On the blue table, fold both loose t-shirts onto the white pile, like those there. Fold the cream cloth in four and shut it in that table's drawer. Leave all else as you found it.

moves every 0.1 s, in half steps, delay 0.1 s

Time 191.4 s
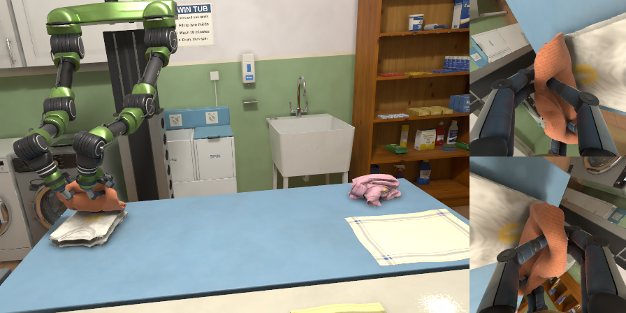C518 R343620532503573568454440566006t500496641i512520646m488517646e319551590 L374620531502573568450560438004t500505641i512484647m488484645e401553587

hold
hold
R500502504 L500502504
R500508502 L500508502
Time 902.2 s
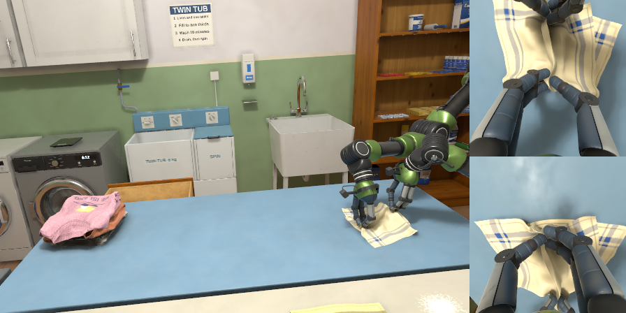C518 R600649501500600502478498598000t500490644i512502645m488501645e677589551 L629639508469595491480503598000t500511646i512495648m488495646e727621478

R502500500
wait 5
R502496500t500519490i500486492m500488493
R502494502t500500498i500506499m500508499
R502492502t500478502i500525502m500527502
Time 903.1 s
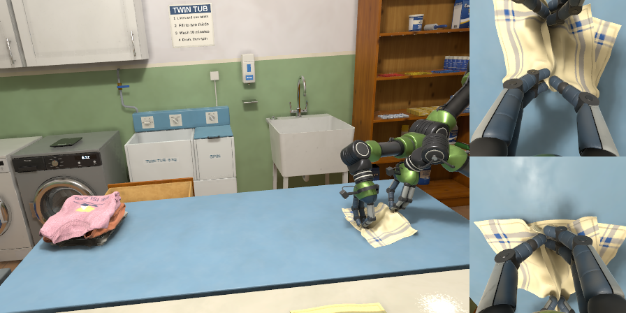C518 R600649501500600502478498598000t500490643i512503645m488502645e677589551 L629639508469594491480503598000t500511646i512495648m488495646e727621478

R502492502t500470502i500531502m500532502
R502492502t500469502i500528502m500528502
R502492502t500483501i500521500m500521500
R502492504t500494500m500511499
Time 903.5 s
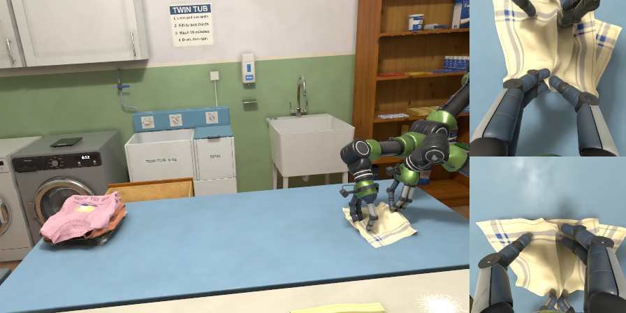C518 R600648501500600502478498598057t500460645i512533647m488534647e677589551 L629639508468594491480503598000t500511646i512495648m488495646e727621478

R502492504
R504492504
R504492504m500501500
R502492504
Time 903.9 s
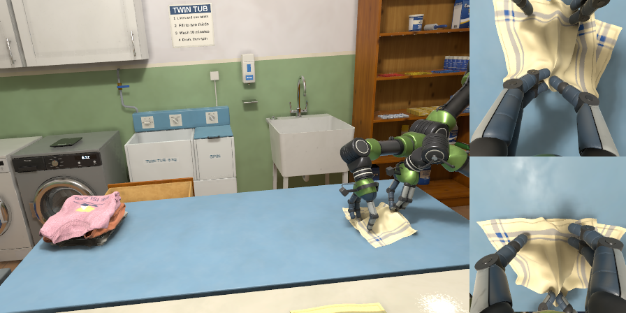C518 R600647502500600502478498598063t500459646i512540647m488539646e677589551 L629639508468594491480503598000t500511646i512495648m488495646e727621478

R502494504502502502500
R499496506502504502500
R501496506500506500500
R501496506500508500500
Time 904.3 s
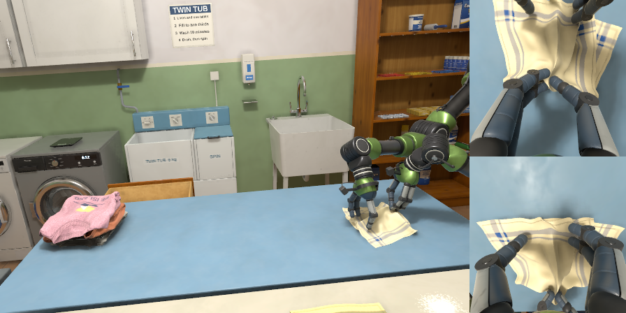C518 R600646502499600502480497598064t500459646i512540647m488540646e677590551 L629639508468594491480503598000t500511646i512495648m488495646e727621478

R501496506
R499498508500506500500
R499496508500506500500
R501496508500506500500
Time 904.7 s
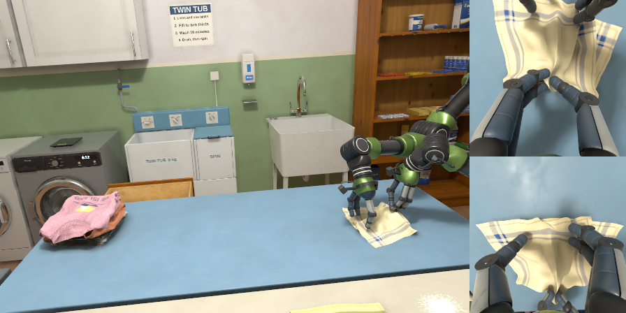C518 R600646503499600502483498599064t500459646i512540647m488540646e677591552 L629639508468594491480503598000t500511646i512495648m488495646e727621478

R501496506500506500500
R501498506500506500500
R499498506500506500500
R501498508500506500500
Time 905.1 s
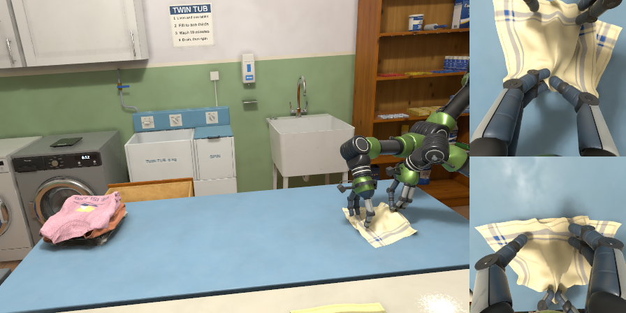C518 R599646504500600502487498599064t500459646i512540647m488540646e678591553 L629639508468594491480503598000t500511646i512495648m488495646e727621478

R501498508
R501498508500504500500
R501498506500504500500
hold
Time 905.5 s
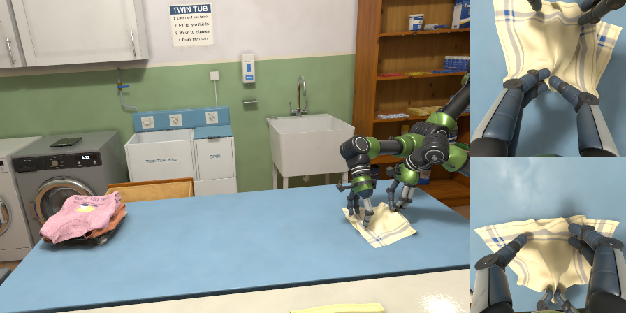C518 R599646505500600502489498599064t500459646i512540647m488540646e678592553 L629639508468594491480503598000t500511646i512495648m488495646e727621478

hold
R502498502
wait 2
R502498504500502502500t500496500i500504500m500504500
R503498506500504502500
